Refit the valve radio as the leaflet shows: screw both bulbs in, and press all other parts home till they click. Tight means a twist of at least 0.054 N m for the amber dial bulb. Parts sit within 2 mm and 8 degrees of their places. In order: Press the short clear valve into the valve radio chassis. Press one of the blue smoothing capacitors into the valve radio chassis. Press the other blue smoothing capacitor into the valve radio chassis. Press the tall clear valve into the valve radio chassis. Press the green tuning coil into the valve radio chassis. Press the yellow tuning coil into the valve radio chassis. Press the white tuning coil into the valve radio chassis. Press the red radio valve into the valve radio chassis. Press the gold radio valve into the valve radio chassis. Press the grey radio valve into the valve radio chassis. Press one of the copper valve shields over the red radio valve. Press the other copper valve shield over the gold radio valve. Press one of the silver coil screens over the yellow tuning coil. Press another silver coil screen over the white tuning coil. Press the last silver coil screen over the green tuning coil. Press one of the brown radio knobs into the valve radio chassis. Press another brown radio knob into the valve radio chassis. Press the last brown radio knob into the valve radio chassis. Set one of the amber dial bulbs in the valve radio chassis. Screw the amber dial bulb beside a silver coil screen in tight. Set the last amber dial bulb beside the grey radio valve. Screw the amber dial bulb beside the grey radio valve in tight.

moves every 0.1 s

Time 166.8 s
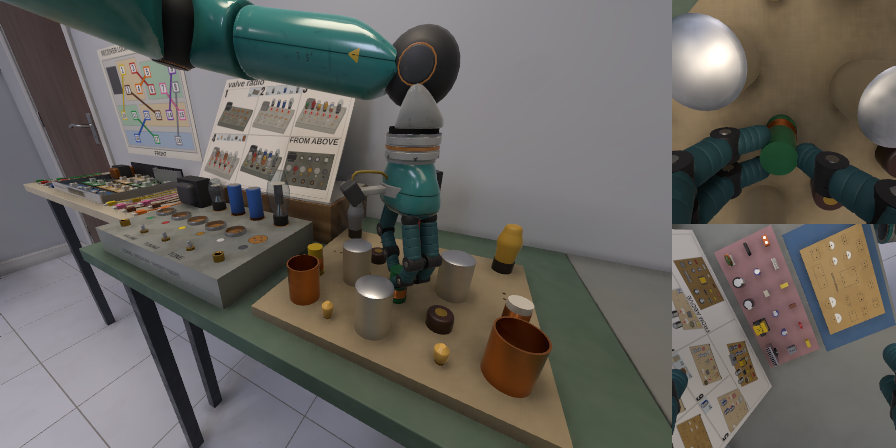C523 R596474191501600500434500575126t500425646i512574647m488574647e582441121 L520548322500600500472500596014t500515643i512483645m488484644e449474342 E549523

Lt500482492i500517494m500514495
Lt500483493i500516495m500513496
hold
L500499500t500480491i500519493m500516494
L500491500t500476488i500521491m500518492
L500480500t500477488
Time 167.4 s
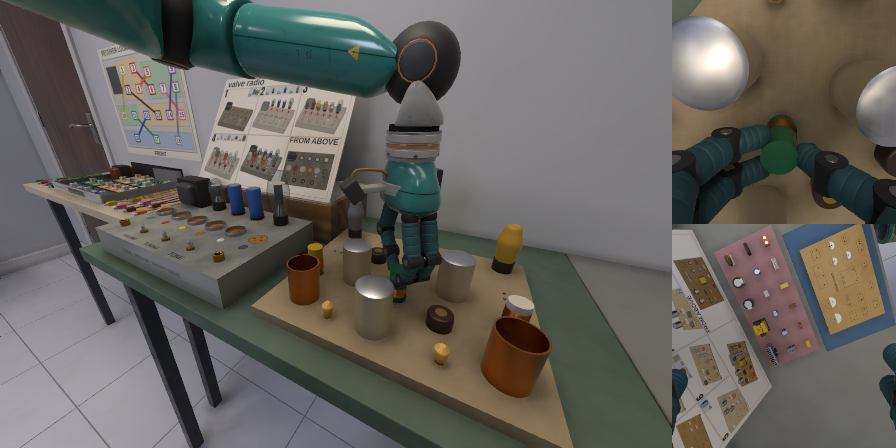C523 R596474191501600500434500575126t500425646i512574647m488574647e582441121 L520547322500600500472500596014t500515643i512484646m488484645e449473342 E549523

L500467500t500483492i500516494m500513495
L501459500
L503465501
L505477501i500517493
L503489501
